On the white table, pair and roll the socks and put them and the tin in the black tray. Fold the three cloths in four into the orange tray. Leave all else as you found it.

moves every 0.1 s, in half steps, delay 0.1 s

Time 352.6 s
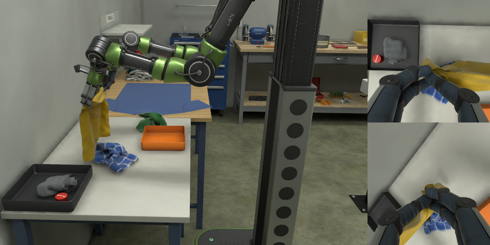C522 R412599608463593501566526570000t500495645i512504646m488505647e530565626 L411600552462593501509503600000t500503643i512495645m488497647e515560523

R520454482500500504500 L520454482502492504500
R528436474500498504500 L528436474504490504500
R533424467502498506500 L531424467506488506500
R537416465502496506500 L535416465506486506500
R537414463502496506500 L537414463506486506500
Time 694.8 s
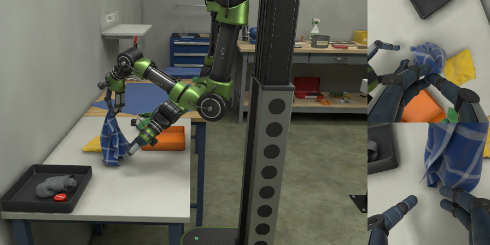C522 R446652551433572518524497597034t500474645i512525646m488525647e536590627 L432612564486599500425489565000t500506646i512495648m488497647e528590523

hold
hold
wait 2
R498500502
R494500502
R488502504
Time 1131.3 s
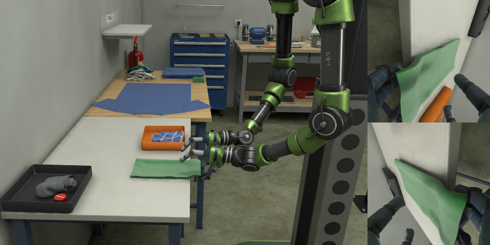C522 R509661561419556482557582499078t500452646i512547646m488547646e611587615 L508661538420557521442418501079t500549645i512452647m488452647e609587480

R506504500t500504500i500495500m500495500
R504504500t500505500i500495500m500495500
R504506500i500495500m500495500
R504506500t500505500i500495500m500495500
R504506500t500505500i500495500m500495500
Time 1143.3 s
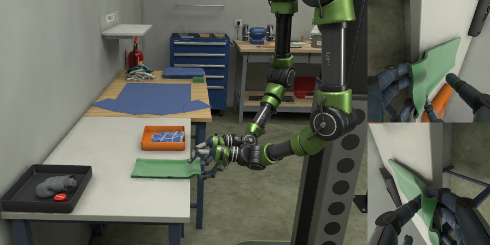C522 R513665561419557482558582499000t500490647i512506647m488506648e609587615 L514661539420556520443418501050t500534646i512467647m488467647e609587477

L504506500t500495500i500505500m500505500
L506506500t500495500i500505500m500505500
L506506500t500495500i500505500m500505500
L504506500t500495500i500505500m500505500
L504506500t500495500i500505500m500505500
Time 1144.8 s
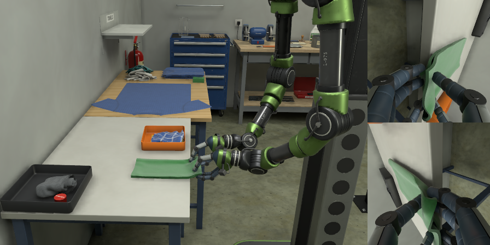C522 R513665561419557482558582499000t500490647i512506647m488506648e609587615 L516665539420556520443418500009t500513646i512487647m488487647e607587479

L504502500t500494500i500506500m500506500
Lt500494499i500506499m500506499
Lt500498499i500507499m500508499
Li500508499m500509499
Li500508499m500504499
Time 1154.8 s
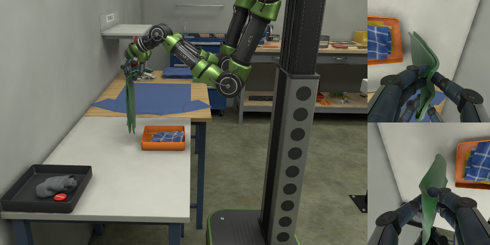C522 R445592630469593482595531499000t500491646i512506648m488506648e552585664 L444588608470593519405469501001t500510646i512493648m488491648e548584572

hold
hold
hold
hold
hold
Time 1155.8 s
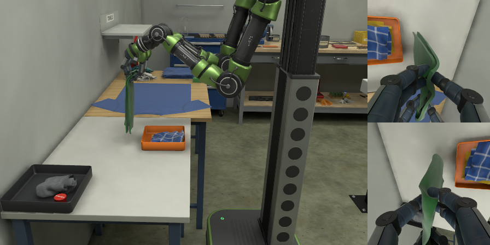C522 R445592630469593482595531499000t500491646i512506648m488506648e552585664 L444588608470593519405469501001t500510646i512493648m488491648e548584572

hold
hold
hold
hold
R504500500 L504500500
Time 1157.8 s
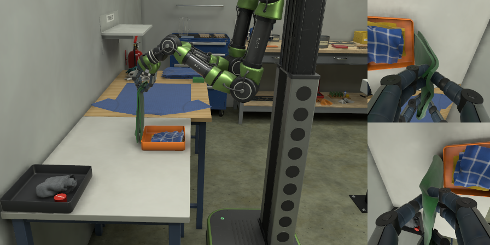C522 R457606631471594482595530499000t500491646i512506648m488506648e568588669 L457602609472594520404471501001t500510646i512493648m488491648e564588567

R542526499 L540526499
R542526499 L542526499
R542526499 L544526499500500502500
R544526499 L544526497
R546526499 L546526497
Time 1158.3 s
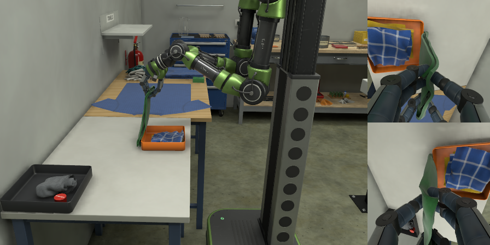C522 R465611630471594482595530499000t500491646i512506648m488506648e575589671 L464607609472594519404471501001t500510646i512493648m488491648e571589564

R546526499 L546526499
R546526499498500502500 L546526499500500502500
R546526499 L544526499
R544524499 L544524499
R544522497 L544522499
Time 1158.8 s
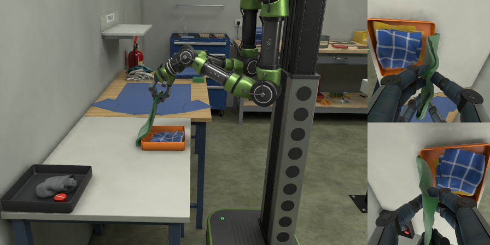C522 R474617630470593481595530499000t500491646i512506648m488506648e585589675 L474613608470593519405469501001t500510646i512493648m488491648e581589559

R542520499 L542520499
R542520499 L542520497
R540518499 L542520499
R542518499 L540518497
R540516499 L540518499
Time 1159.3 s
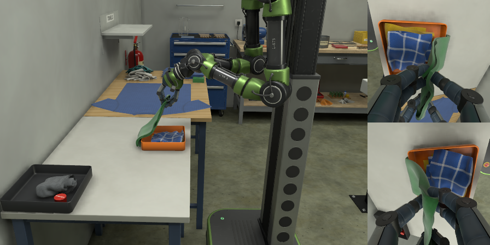C522 R483621630470593481595531499000t500491646i512506648m488506648e592587680 L482618608470593519405469501001t500510646i512493648m488491648e589588554

R540516499 L538516499
R538516499 L538514499
R536514499 L536512499
R534512500 L534512500
R532510500 L532510498
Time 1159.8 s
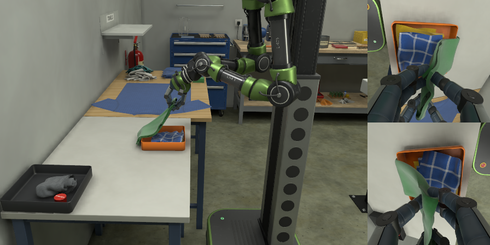C522 R491625630470593481595531499000t500491646i512506648m488506648e598586685 L490621608470593519405469501001t500510646i512493648m488491648e594586549

R530508500 L532510500
R530508500 L530508500
R526506500 L526508500
R522506500 L520506500
R514504500 L514504500
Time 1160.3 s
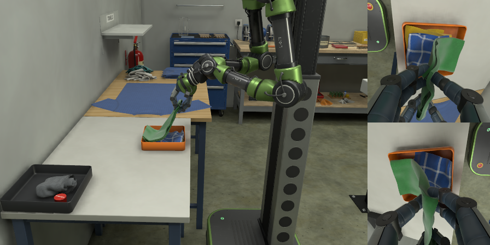C522 R497627630470593481595531499000t500491646i512506648m488506648e602584689 L496623608470593519405469501001t500510646i512493648m488491648e598585545

L510502500
hold
hold
R502500500
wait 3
R504500500 L504500500
R508500500502500502500 L508500500500500502500
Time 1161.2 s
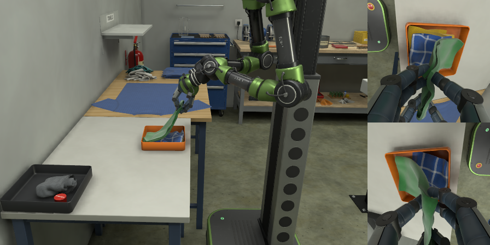C522 R498628630470593481595531499000t500491646i512506648m488506648e603584690 L498624608470593519405469501001t500510646i512493648m488491648e599584543

R512500500 L512500500
R516500500 L516500500
R518500500500500502500 L520500498500500502500
R518500500500500504500 L522502498500500504500
R518500498 L524502498
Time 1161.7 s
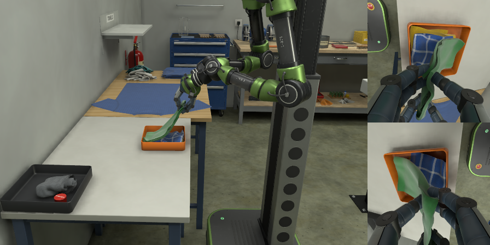C522 R501628630469593482595532499000t500491646i512506648m488506648e604583692 L500624608469593519405468501001t500510646i512493648m488491648e600584541

R520500500 L522500500
R520500500500500502500 L522500500500502502500
R518500500 L520500500
R514500500500500502500 L518500500500500502500
R510500500500500502500 L514500500500500502500
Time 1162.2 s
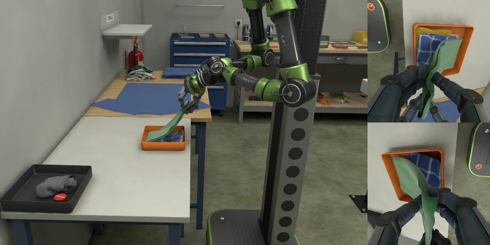C522 R504628630467593482594534499000t500491646i512506648m488506648e605582696 L505624608467592520406466502001t500510646i512493648m488491648e602582537

R506500500
R504500500
hold
hold
hold
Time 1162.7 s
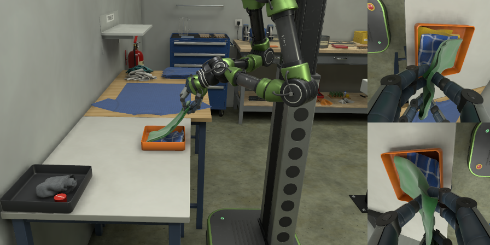C522 R506628630466592482594534499000t500491646i512506648m488506648e605581697 L507624608467592520406466502001t500510646i512493648m488491648e602581535

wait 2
R500500500 L500500500
R496500500 L496500500
R490502500500500496500 L488502500500500496500
R482502500500500494500 L480502500500500494500
R472504502500500492500 L470504502500500492500
R464506503500500490500 L460506503500500490500
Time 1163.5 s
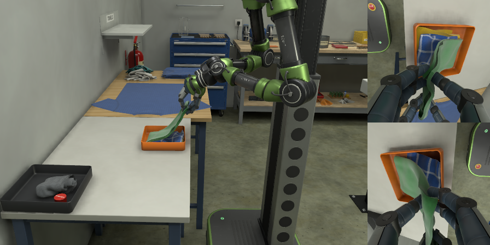C522 R504629630468593482595532499000t500491646i512506648m488506648e605582695 L504625608469593520405468502001t500510646i512493648m488491648e602582537

R458506503500500488500 L454508503500498488500
R456508505500500488500 L452508503500498488500
R456510505500500488500 L452510503500500488500
R456516505500500488500 L454516505500500488500
R458522503500500488500 L454522505500500486500
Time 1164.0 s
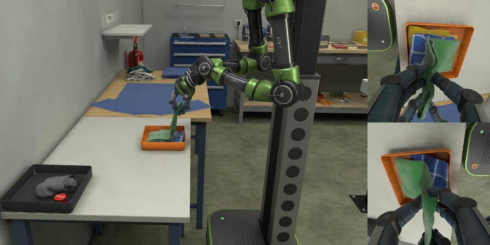C522 R495631631476595481597524499000t500491646i512506648m488506648e600585686 L495627608477595520403476502001t500510646i512493648m488491648e596586547

R458526503500500486500 L456526503500500486500
R460530503500502486500 L456530503500500488500
R460532505500502488500 L456532503500500488500
R460534505500500488500 L458534503500500488500
R460532503500500488500 L458534503498500488500
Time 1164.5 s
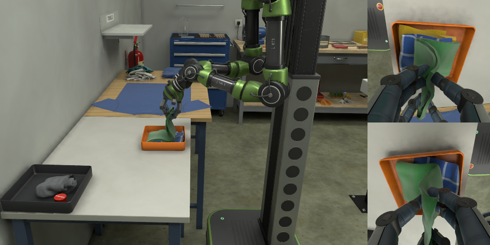C522 R485638631486597481599514498000t500491646i512507648m488506648e589588677 L484634609487597520401486502001t500510646i512493648m488491648e585588557

R462532503500500488500 L460534503498500488500
R464532503500500490500t500525487 L462532503500500488500
R468532502500500490500 L464532503500500490500
R468532502500500490500 L466532500500498490500
R470532502500500490500 L466534502500500490500
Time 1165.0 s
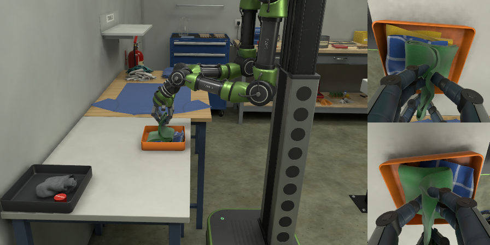C522 R478645632494598481600506498000t500491646i512507648m488507648e581589673 L477641610495598519400494502001t500510646i512493648m488491648e576589562

R470532502500500488500 L468534502500500490500
R470532502500500490500 L468532500500500490500
R470530502500500490500 L470530500500500490500
R476526502500500492500 L474526500500500492500
R480520502500500492500 L480522500500500492500
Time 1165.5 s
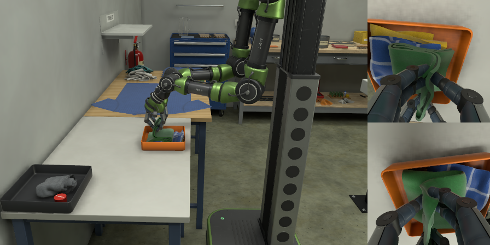C522 R471652632502598481600498499000t500491646i512507648m488507648e571589670 L470648610503598519400502502001t500510646i512493648m488491649e567588566

R488512502 L486514500
R494508500
L498502500
hold
hold
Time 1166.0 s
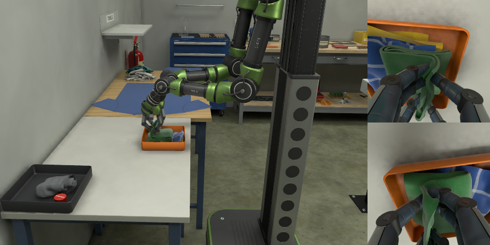C522 R469654632505598481600495499000t500491646i512507648m488507648e566588668 L467651610505598519400505502001t500510646i512493648m488491649e562588567

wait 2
R502498502 L504498500
R506494502 L506494500
R512490502500500502500 L514490500500500502500
R520484500500500504500 L520484500500500504500
R526480500500500506500 L526480500
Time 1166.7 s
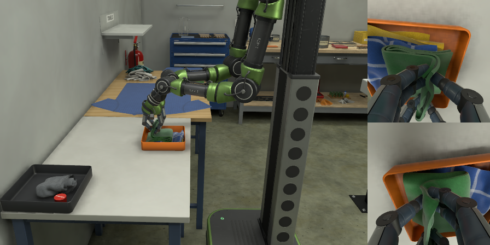C522 R470653632504598481600496499000t500491646i512507648m488507648e568588669 L469650610504598519400504502001t500510646i512493648m488491649e564588567

R528478500500500506500 L528478500500498506500
R528480500 L528480500
R522484500500500504500 L524484502500500504500
R514494500 L514494500
R502504500500500500500 L502504500498500498500
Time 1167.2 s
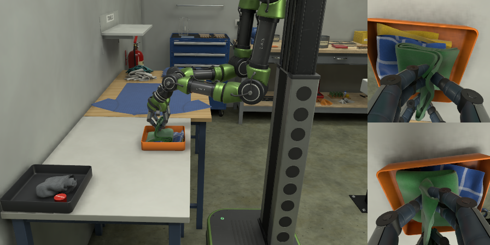C522 R475650632501598481600499498000t500491646i512507648m488507648e573589671 L473646610501598519400501501001t500510646i512493648m488491649e569589565

R494514500500500496500 L492512500500500496500
R490518500500500494500 L488518500500500494500
R488520500500500494500 L486520500
R490518500500500494500 L488518500500500496500
R494512500 L492512500
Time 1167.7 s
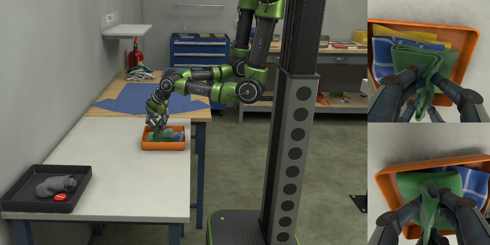C522 R473653632503598481600496499000t500491646i512507648m488507648e571589670 L471650610504598519400504501001t500510646i512493648m488491649e567588566

R496506500 L496508500500500498500
hold
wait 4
Rt500521489i500483491m500483491 Lt500480490i500516492m500518491
Rt500506495i500497496m500497496 Lt500494496i500503496m500505495
Rt500489499i500512498m500512498 L500498500t500510499i500488498m500490497
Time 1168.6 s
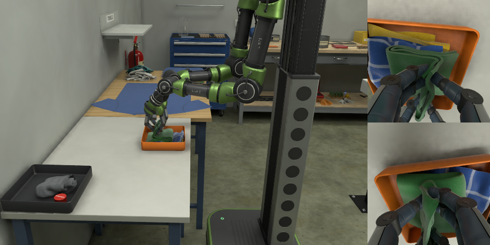C522 R472654632505598481600495498000t500491646i512507648m488507648e569588669 L470651610505598519400505501001t500510646i512493648m488491649e565588567

Rt500483500i500517499m500517499 Lt500516500i500483499m500485498
Rt500481501i500518500m500518500 Lt500518501i500483499m500484499
Rt500489500i500511500m500511500 Lt500511501i500489501m500490501
Rt500497500i500504500m500504500 Lt500503500i500496500m500497500
hold
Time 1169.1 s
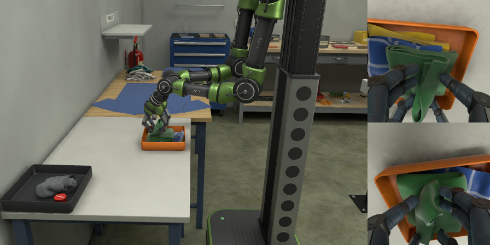C522 R472654632505598481600495498034t500474645i512525646m488525647e569588669 L470651610505598519400505501034t500526645i512476646m488475646e564588567

R500500500t500503500i500499500m500498500 Lt500499500i500501500m500501500
Rt500505498i500496499m500495499
R498498500t500507498i500494499m500494499 L500500500
R496498500i500496499 L498500500
R496498500t500501500i500498500m500498500 L496500498
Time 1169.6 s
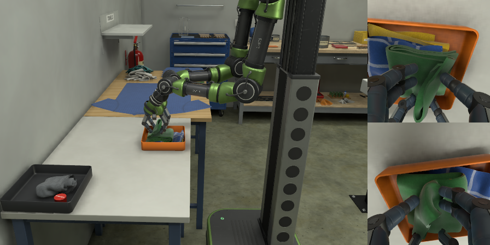C522 R472654632505598481600495499027t500478644i512522646m488522646e569588669 L470651610505598519400505501033t500526645i512475647m488475646e564588567

R496500500 L496500498
R496500500t500498501i500500501 L496500500
R496498500i500501501m500501501 L496500500
R496498500 L496498500
R496498500 L496498500
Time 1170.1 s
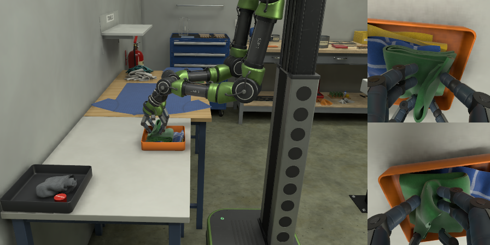C522 R471654632505598481600495498025t500479644i512521646m488520646e567588669 L469652610506598519400505501033t500526645i512476647m488476646e563588567

R494498500 L494498500
R492496500t500499501 L494500500
R490494500 L492498500
R490492500 L490496500
R488490500 L488494500
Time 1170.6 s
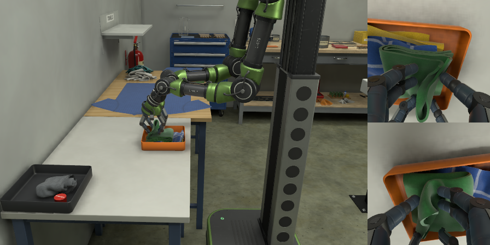C522 R469654632505598481600495498026t500478645i512521646m488521647e566588668 L467652610505598519400505501033t500526645i512476647m488476646e562588567

R486490500t500501500 L486494500
R484488500 L484492500
R484486500 L484490500
R484484500 L484490500
R486484500498500502500t500496500i500503500m500504500 L486488500500500502500
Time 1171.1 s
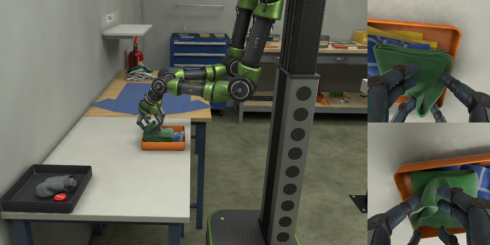C522 R466652633505598481600495499026t500478645i512521646m488521647e563588668 L464650610505598519400505501033t500526645i512476647m488476646e559587568

R488482500 L488486500
R490480500500500504500 L490482500500500504500
R490478500500500504500 L492480500500500504500
R492476500500500506500 L492480500500500506500
R494474502 L496476498
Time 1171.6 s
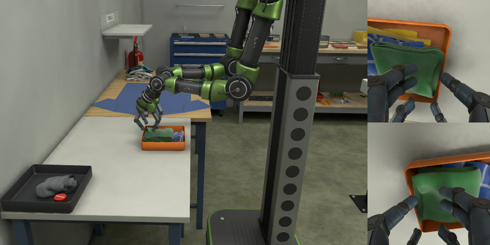C522 R463648633503598481600496499033t500475645i512524646m488524647e561587667 L461647610504598519400504501033t500526645i512476647m488476646e557587569

R498470502500500506500 L500470498500500506500
R502464502500500506500 L504464496500500506500
R506458502500500508500 L508462496500500508500
R508456504500500508500 L510460496500500508500
R510456504500500508500 L512458496500500508500
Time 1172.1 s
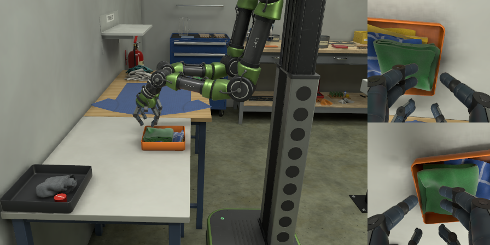C522 R462641633498598480600502499033t500474645i512524646m488525647e564588668 L460640610499598519400499501033t500526645i512476647m488476646e560587568

R508458504500500508500 L510458498500500508500
R508462502500500506500 L510464498500500506500
R508472502500500504500 L508472498500500504500
R506480500 L506480500500500504500
R504490500500500502500
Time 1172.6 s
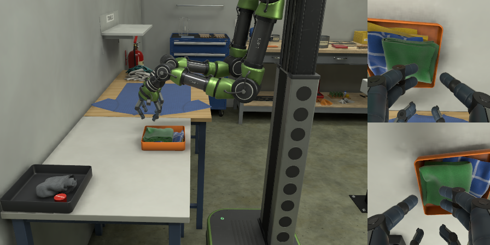C522 R463633634494598480600506498033t500474645i512524646m488525647e567588669 L462633609494598519400494501033t500526645i512476647m488476646e563588567

R502494500
hold
hold
Rt500492500i500509500m500508500 L502498498t500509500i500491500m500491500
R504496502500502502500t500483500i500517500m500517500 L504496496500498500500t500517500i500483500m500483500
R506492506500504502500t500476500i500524500m500524500 L508492490500496502500t500524500i500475500m500475500
